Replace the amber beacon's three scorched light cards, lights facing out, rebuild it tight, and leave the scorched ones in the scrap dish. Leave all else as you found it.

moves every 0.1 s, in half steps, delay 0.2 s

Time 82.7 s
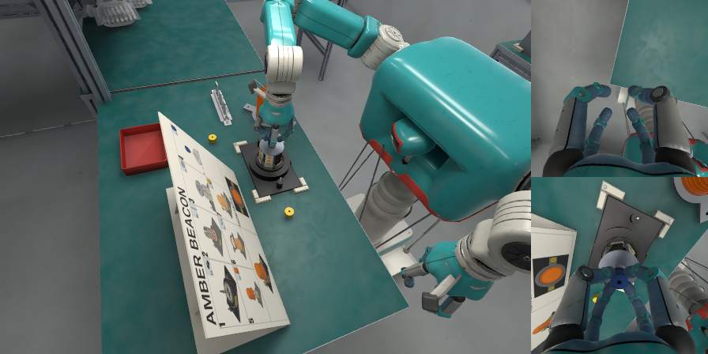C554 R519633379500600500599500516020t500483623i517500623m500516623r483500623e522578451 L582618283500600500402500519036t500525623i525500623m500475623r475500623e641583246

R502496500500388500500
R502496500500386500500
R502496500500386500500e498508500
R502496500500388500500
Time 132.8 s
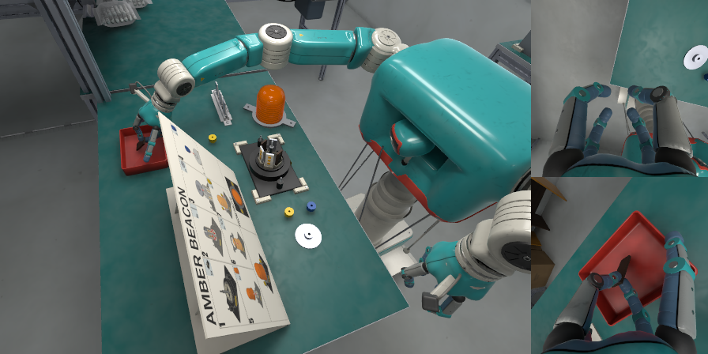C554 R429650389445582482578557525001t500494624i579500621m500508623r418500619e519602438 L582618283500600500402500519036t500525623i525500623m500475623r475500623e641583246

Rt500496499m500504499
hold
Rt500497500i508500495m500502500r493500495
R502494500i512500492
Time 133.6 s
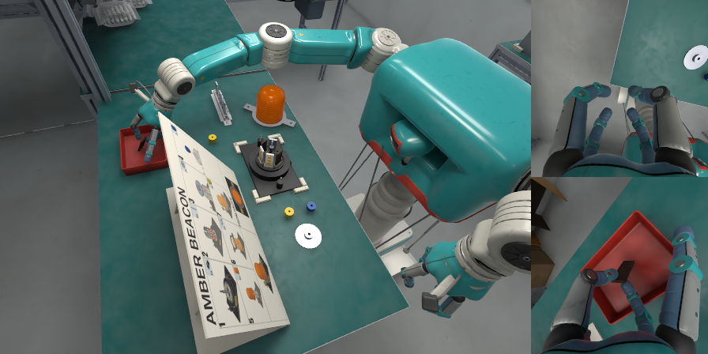C554 R430647390445582482578557525012t500488623i590500614m500513623r410500614e518599443 L582618283500600500402500519036t500525623i525500623m500475623r475500623e641583246

R565398516496506496500i502500498
R566390510492510492500i502500498r499500499
R568392502486516488500i502500498
R574400497481522485500
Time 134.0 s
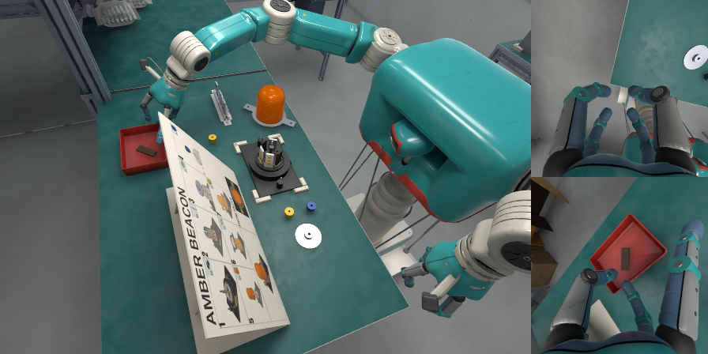C554 R442629393446582482579557522012t500488623i593500611m500513623r404500609e521587456 L582618283500600500402500519036t500525623i525500623m500475623r475500623e641583246

R590420493479528481500
R606446490479530481500i504500496
R620472488479530481500
R624490488479528479500e517480535
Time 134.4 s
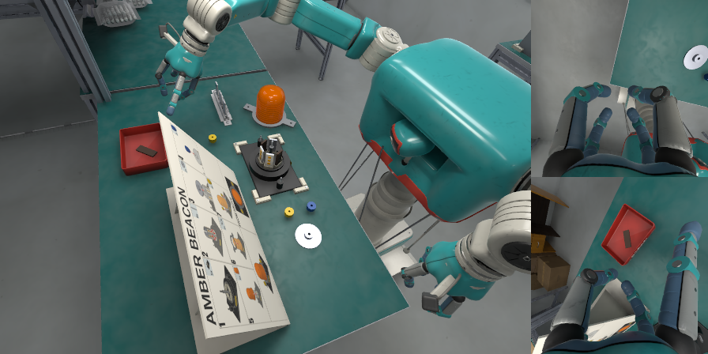C554 R460610392452585480587549499012t500488623i592500612m500513623r404500609e524579463 L582618283500600500402500519036t500525623i525500623m500475623r475500623e641583246

R628498488481530479500
R628498488481530479500
R626500486481530479500
R622508488483530479500
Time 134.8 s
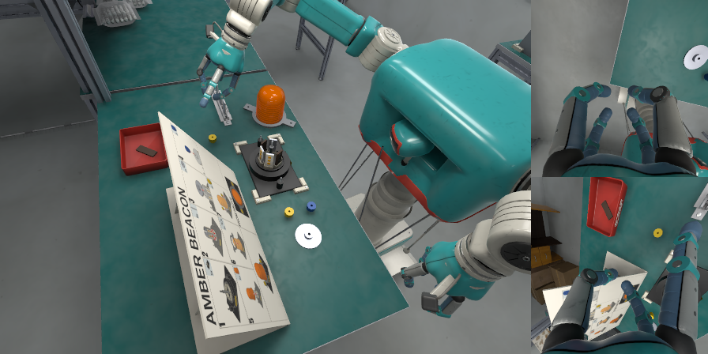C554 R486608389459588477590534473012t500488623i592500612m500513623r404500609e528575470 L582618283501600500402500519036t500525623i525500623m500475623r475500623e641584246

R602528488483530479500
R578550491485530479500
R548574494485528479500e494520506
R524584497487524480500e492530508
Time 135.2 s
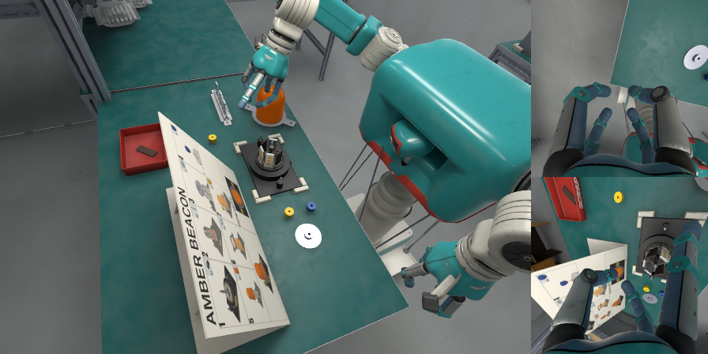C554 R510612386467590473585516450012t500488623i592500612m500513623r404500609e529575472 L582618283500600500402500519036t500525623i525500623m500475623r475500623e641584246

R510572500491518484500e492528506
R504552500494512490500
R502524500496506496500
hold
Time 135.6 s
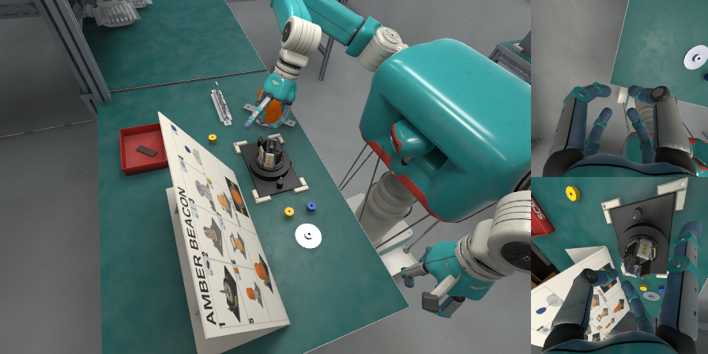C554 R515629385474592471577501436012t500488623i592500612m500513623r404500609e527581473 L582618283500600500402500519036t500525623i525500623m500475623r475500623e641583246

hold
hold
hold
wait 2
R502516500
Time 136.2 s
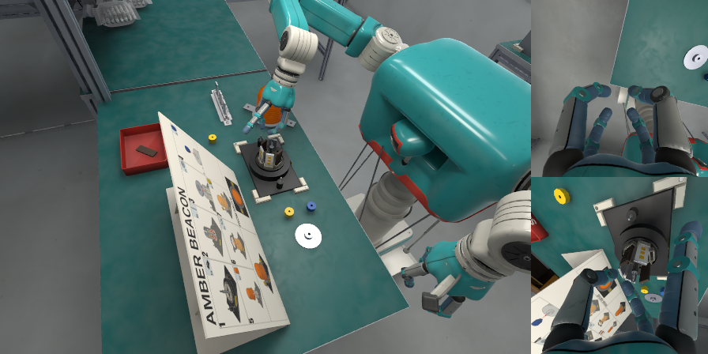C554 R515631385474592470576500435012t500488623i592500612m500513623r404500609e527581474 L582618283500600500402500519036t500525623i525500623m500475623r475500623e641583246

R504534500
R504540500
R502536500
R502528502
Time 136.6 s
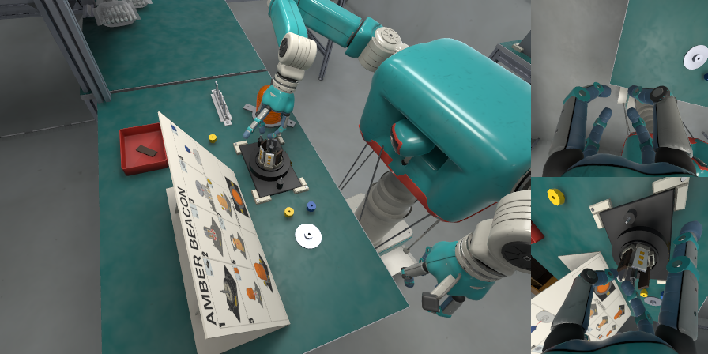C554 R515637385474592470576500435012t500488623i592500612m500513623r404500609e526584473 L582618283500600500402500519036t500525623i525500623m500475623r475500623e641583246

R502520502
R502508500
R502502500
hold
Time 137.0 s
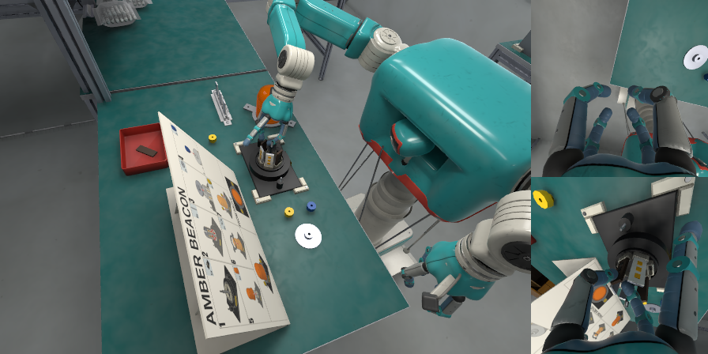C554 R515642385474592470576500435012t500488623i592500612m500513623r404500609e525586473 L582618283500600500402500519036t500525623i525500623m500475623r475500623e641583246

hold
Rt500504500m500497500
hold
Rt500505500m500496500
Rt500505500m500496500
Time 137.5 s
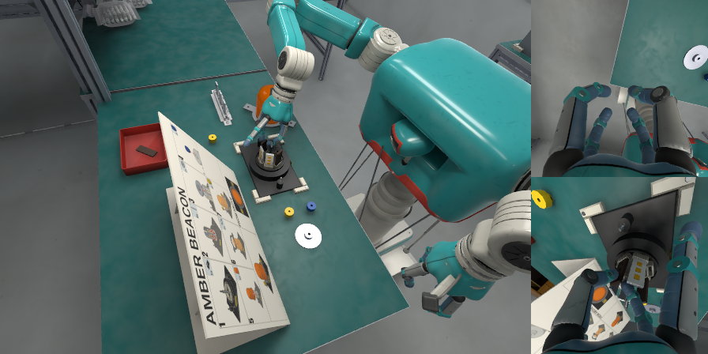C554 R515642385474592470576500435007t500490623i592500612m500511623r404500609e525587473 L582618283500600500402500519036t500525623i525500623m500475623r475500623e641583246

Rt500505500m500496500
Rt500501499m500499499
Rt500504497i503500497m500492496r502500501
Rt500508494i501500500m500486491r505500504
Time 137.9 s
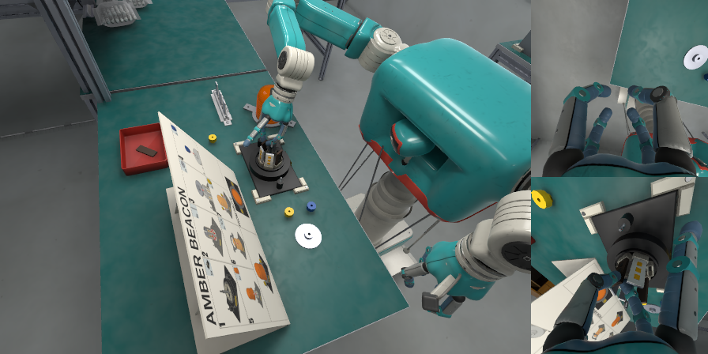C554 R515642385474592470576500435002t500494624i592500612m500509624r404500609e525586473 L582618283500600500402500519036t500525623i525500623m500475623r475500623e641583246

R502494500t500510493i497500502m500484490r505500504
R502482500i496500503r505500504
R500468500t500510494i495500504r505500504
R500452502i494500504r505500504
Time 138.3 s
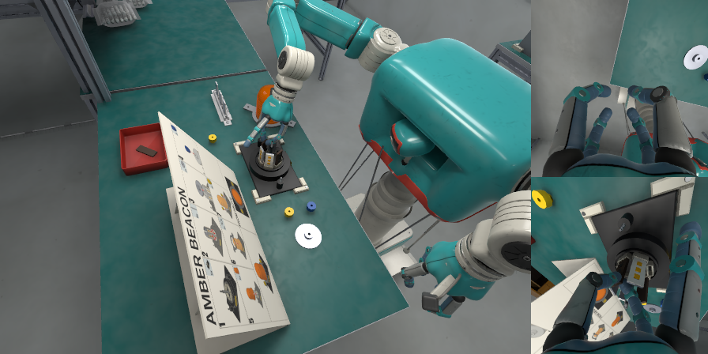C554 R515641385475592470576500435000t500494622i590500614m500507622r409500612e526586473 L582618283500600500402500519036t500525623i525500623m500475623r475500623e641583246

R502438502r506500504
R500422502
R496412502502498502500i496500502r506500503e512462498
R480426505504494504500i495500503r506500503e510468498
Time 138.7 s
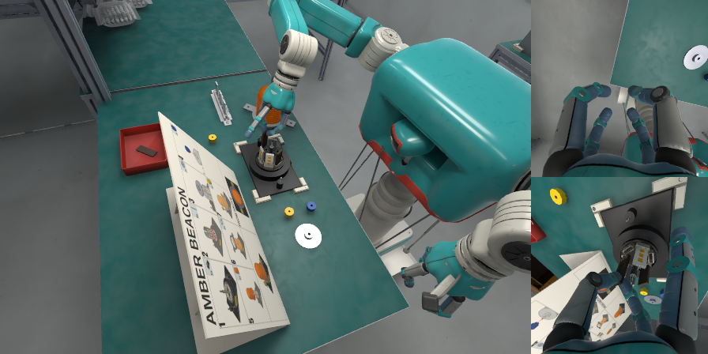C554 R515628385474592470576500435000t500494622i584500618m500507622r415500617e527581474 L582618283500600500402500519036t500525623i525500623m500475623r475500623e641583246

R460450507506486508500i495500503r506500503
R432474512511478516500
R409492517515470521500r504500502
R393500522517466523500
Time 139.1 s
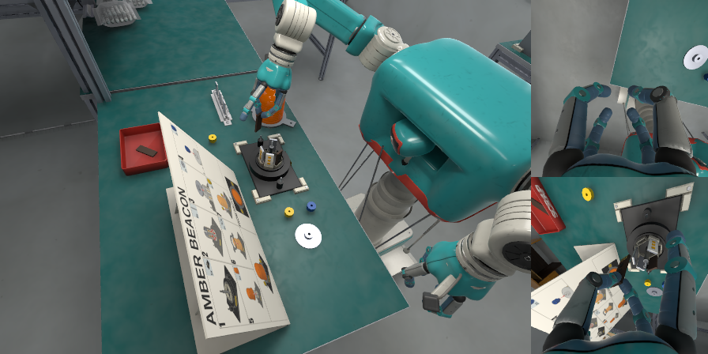C554 R506617387471592472582508443000t500494622i579500621m500507622r421500620e528577473 L582618283500600500402500519036t500525623i525500623m500475623r475500623e641583246

R385500522517464525500
R385500522519464525500
R385500522521464525500
R383500522523464525500
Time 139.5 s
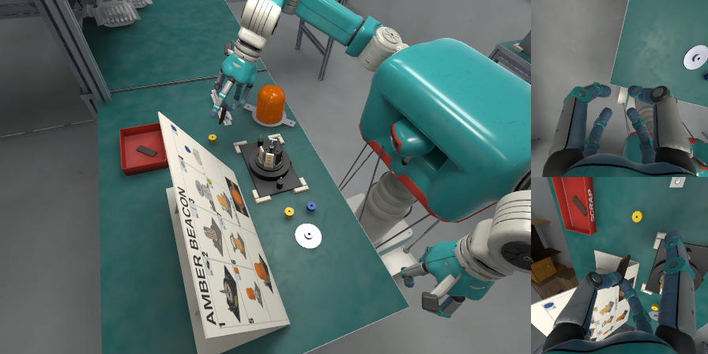C554 R481618392462589475590529468000t500494622i578500621m500507622r423500621e527581472 L582618283500600500402500519036t500525623i525500623m500475623r475500623e641583246

R383500524525464525500e487510468
R385502522525464525500e487508462
R387504520523466523500e484512455
R390522516523470521500
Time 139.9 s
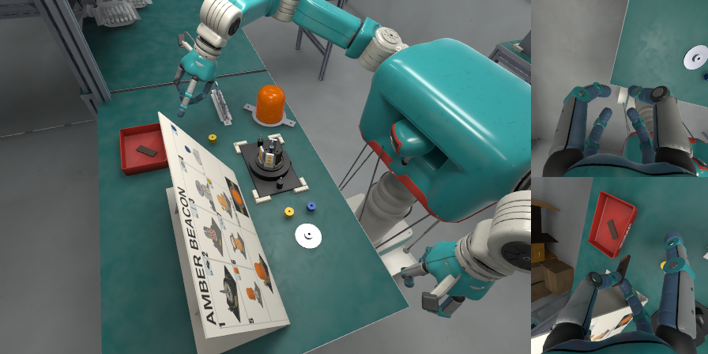C554 R456619397453586480588548499000t500494622i578500621m500507622r424500621e524583465 L582618283500600500402500519036t500525623i525500623m500475623r475500623e641583246

R400542511519474517500
R420562505514482514500
R444570498508490510500
R468560495
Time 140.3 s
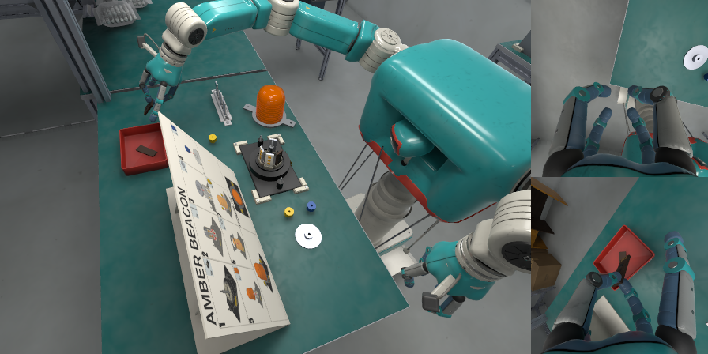C554 R434628400447583483580556522000t500494622i578500621m500507622r424500621e520590453 L582618283500600500402500519036t500525623i525500623m500475623r475500623e641584246

R484544497500498502500
R494520498
hold
hold
